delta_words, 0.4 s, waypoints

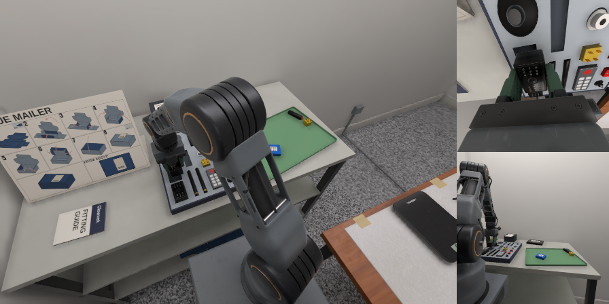R -194 583 432, 0 100 0, 92 0 40, 43. Base. Head -21 50. Camera 672, 0 77 64, 100 0 0

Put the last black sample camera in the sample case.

R left 9 down 15 near 6 tipaway 0 close 10 B500500500
